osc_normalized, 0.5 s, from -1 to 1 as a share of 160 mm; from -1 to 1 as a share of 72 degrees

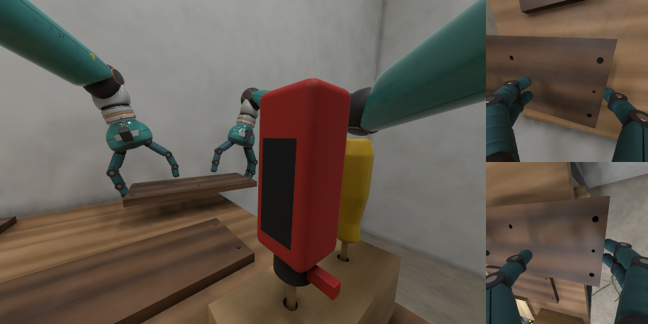R 604 -307 95, 3 30 -95, -12 -95 -30, 101, tips 0 -60 145, 12 58 146, -12 59 147. L 632 -86 94, -3 -31 -95, 11 94 -31, 101, tips 0 60 145, 12 -58 147, -12 -58 147. Base. Camera 173 -52 196, 82 -56 -14, -56 -83 0

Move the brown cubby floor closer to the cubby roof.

[-0.009, 0.068, 0.002, 0.003, 0.002, 0.006, -0.37, 0.000, 0.000, 0.000, 0.000, 0.000, 0.000, 0.000, 0.000, 0.000, -0.020, 0.070, -0.006, -0.005, 0.001, 0.006, -0.37, 0.000, 0.000, 0.000, 0.000, 0.000, 0.000, 0.000, 0.000, 0.000, 0.000, 0.000, 0.000]
